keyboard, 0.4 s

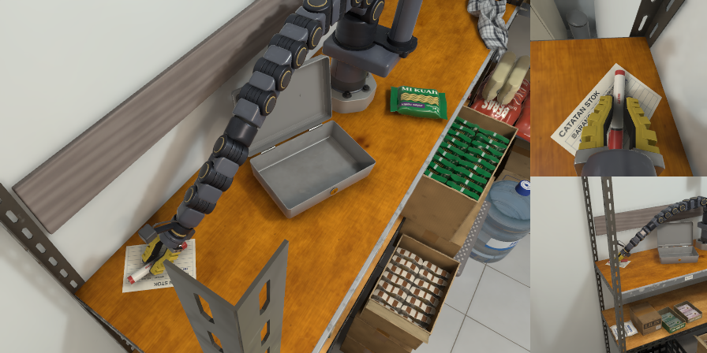R -233 782 383, -60 70 -40, -63 -10 77, 9. Camera 805, -1 79 61, 100 1 0

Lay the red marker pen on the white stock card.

> f1 z38
